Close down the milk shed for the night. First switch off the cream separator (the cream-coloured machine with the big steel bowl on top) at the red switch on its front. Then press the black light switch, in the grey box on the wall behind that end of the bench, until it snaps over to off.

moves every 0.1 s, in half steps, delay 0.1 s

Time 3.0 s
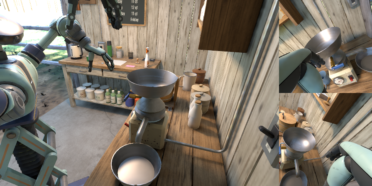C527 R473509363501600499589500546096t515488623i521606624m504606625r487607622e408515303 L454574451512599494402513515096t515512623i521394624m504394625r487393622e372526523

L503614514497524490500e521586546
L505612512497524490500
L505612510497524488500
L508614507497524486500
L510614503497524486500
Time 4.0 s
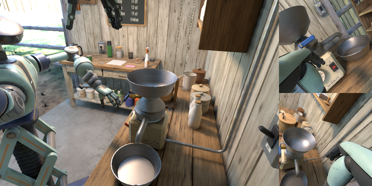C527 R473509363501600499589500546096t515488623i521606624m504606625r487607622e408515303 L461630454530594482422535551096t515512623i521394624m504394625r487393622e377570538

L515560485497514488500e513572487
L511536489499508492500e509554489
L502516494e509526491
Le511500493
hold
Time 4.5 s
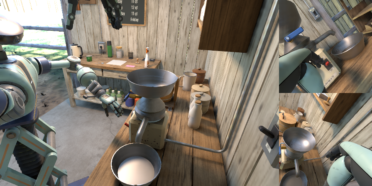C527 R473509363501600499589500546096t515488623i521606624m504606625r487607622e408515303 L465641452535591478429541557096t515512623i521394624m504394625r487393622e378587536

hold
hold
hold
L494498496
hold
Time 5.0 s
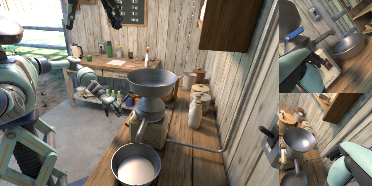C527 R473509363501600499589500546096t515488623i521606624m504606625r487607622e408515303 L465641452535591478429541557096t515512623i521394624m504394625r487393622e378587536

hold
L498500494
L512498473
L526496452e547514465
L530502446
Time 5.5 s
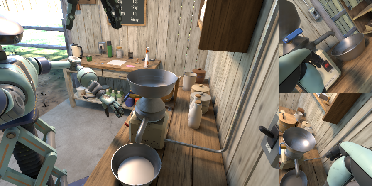C527 R472509363501600499589500546096t515488623i521606624m504606625r487607622e408515303 L467641448535591478429541557096t515512623i521394624m504394625r487393622e380588535

L528508454
L520518471
L509528487
L498536496
L494538500
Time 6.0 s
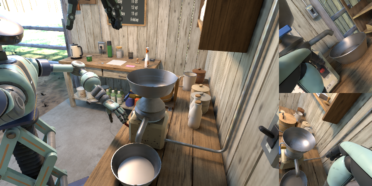C527 R473509363501600499589500546096t515488623i521606624m504606625r487607622e408515303 L473646441535591478429541557096t515512623i521394624m504393625r487393622e388595527

L492540499
L490542501500500500500
L490534499m501507502
Lm500508502
Lm500504501
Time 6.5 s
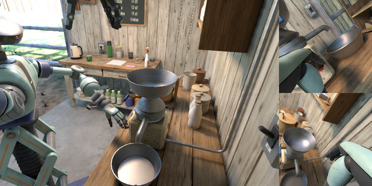C527 R473509363501600499589500546096t515488623i521606624m504606625r487607622e408515303 L472654441536591477429542557096t515512623i521394624m504394625r487393622e385602527

Lm500501501
R498500500 L492500499
R518504503498508498500 L471496506
R542512507496516496500 L449488514m499500500
R564520509496522494500 L424478524m500499499e447504536
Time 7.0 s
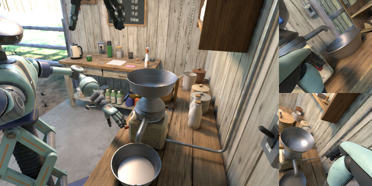C527 R477510364502600498591499541096t515488623i521606624m504606625r487607622e408514305 L467653443535591478429542557096t515512623i521394624m504395626r487393622e382602530

R578526506495528492500 L406470529e428508545
R589536497495532490500 L397464530
R593542489495534488500e553492538 L400460528
R594548479497534486500e562502531 L418464522
R593552471497534484500e558504529 L439472515
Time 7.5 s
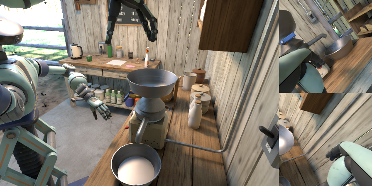C527 R501519363510599493599491514096t515488623i521606624m504606625r487607622e416512311 L443644450535591478429542557096t515512623i521394624m504394625r487393622e361601541

R591556463497532484500 L467486508
R587556461497530484500 L486494501
R582558456497530482500 L496500498
R578558452499530482500
R574560450500528480500
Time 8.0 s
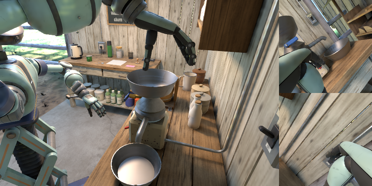C527 R524533354520597487597478489096t515488623i521606624m504606625r487607622e422514312 L439642452535591478429541557096t515512623i521394624m504394625r487393622e357600543

R574562450500528478500
R572562449500528478500
R570562451502528478500
R564560455502526476500
R557556460502522478500
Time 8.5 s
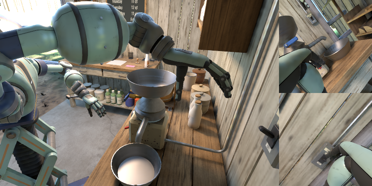C527 R547551341535592481584460463096t515488623i521606624m504606625r487607622e433519315 L440642451535591478429541557096t515512623i521394624m504394625r487393622e358600543

R544544469501518482500
R530532478501514484500
R513514489
hold
R494496498
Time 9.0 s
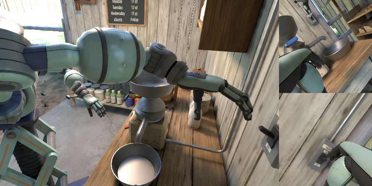C527 R555558337543588478575452455096t515488623i521606624m504606625r487607622e438522318 L440642451535591478429541557096t515512623i521394624m504394625r487393622e358600543

hold
hold
hold
R494498496
R490496495
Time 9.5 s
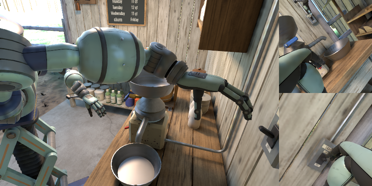C527 R555558337543588478575452455096t515488623i521606624m504606625r487607622e438522318 L440642451535591478429541557096t515512623i521394624m504394625r487393622e358600543

hold
hold
hold
hold
R515496491
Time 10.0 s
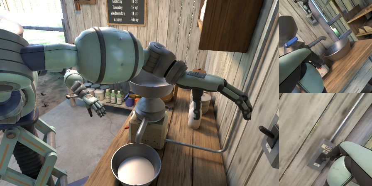C527 R554558336543588478575452455096t515488623i521606624m504606625r487607622e437522317 L440642451535591478429541557096t515512623i521394624m504394625r487393622e358600543

R531494484
R537500483
R531508484
R519518487
R507526490
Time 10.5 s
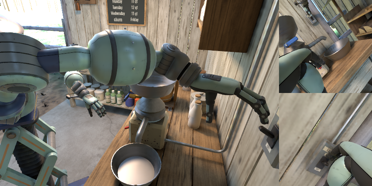C527 R564560333543588478576452455096t515488623i521606624m504606625r487607622e443525321 L440642451535591478429541557096t515512623i521394624m504394625r487393622e358600543

R496532494
R492536497
R490540499
R490544497m500496501
R492532495500502502500m500494502
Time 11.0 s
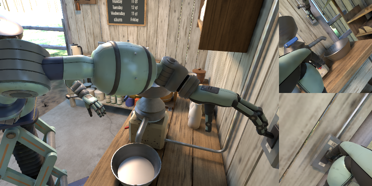C527 R563567334544587478575451455096t515488623i521606624m504611624r487607622e444527320 L439642452535591478429542557096t515512623i521394624m504394625r487393622e358600543

Rm500494502
R496500498m500499500
hold
R490500499
R473494506
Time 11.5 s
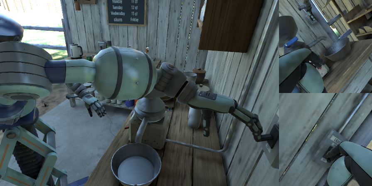C527 R563571334543587477575451455096t515488623i521606624m504607625r487607622e445528320 L439642451535591478429541557096t515512623i521394624m504394625r487393622e358600543

R451484516e495482514
R427470533e483470511
R412458547500500500500e477466512
R409452557e481466517
R417454560e491482513
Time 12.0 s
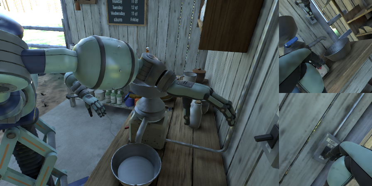C527 R545563343544587478575451455096t515488623i521606624m504606625r487607622e434520316 L439642451535591478429541557096t515512623i521394624m504394625r487393622e358600543

R436458551e503488518
R453468536
R472480520
hold
hold
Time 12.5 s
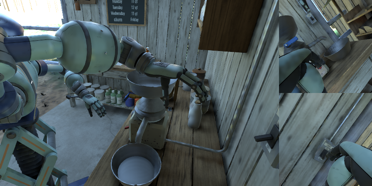C527 R535557352543587477575451455096t515488623i521606624m504606625r487607622e431518315 L440642451535591478429541557096t515512623i521394624m504394625r487393622e358600543

hold
hold
hold
hold
hold
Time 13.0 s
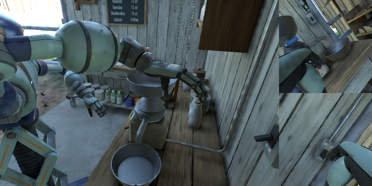C527 R535557352543587477575452455096t515488623i521606624m504606625r487607622e431518315 L440642451535591478429541557096t515512623i521394624m504394625r487393622e358600543

hold
hold
hold
hold
hold
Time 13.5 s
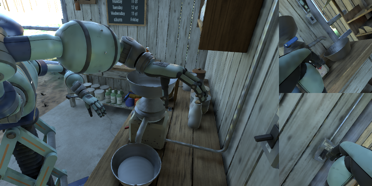C527 R535557352543587477575452455096t515488623i521606624m504606625r487607622e431518315 L440642451535591478429541557096t515512623i521394624m504394625r487393622e358600543

hold
hold
hold
hold
hold
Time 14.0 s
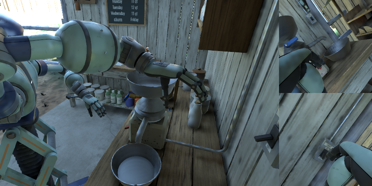C527 R535557352543587477575452455096t515488623i521606624m504606625r487607622e431518315 L440642451535591478429541557096t515512623i521394624m504394625r487393622e358600543

done
